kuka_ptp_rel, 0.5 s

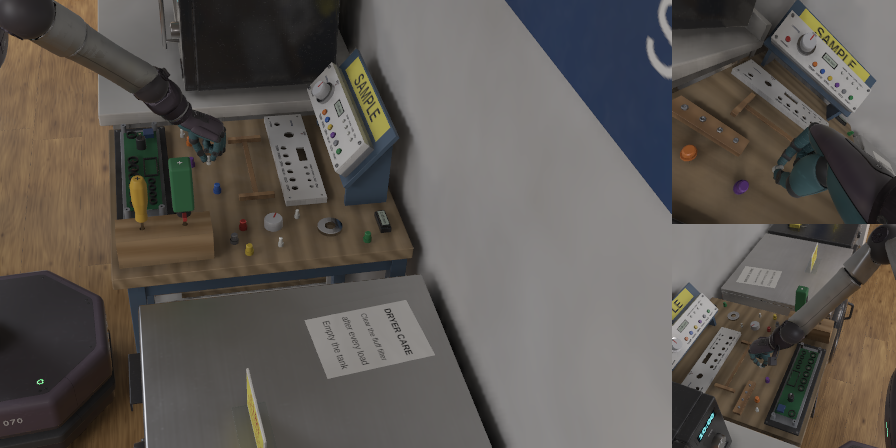R joints 61 81 45 99 34 -25 -92, 549 -164 49, 0 0 -100, 100 -7 0, 0, tips 15 37 124, 16 56 125, 6 44 71, -10 41 63, -21 40 56. Torso joints 884. Base. Camera 345 -1742 1209, 24 72 -65, 96 -27 5

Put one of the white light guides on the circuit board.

PTP_REL {A1 15.59, A2 -3.98, A3 -1.69, A4 6.93, A5 -7.04, A6 7.03, A7 -2.32}
GRIP(0.4)
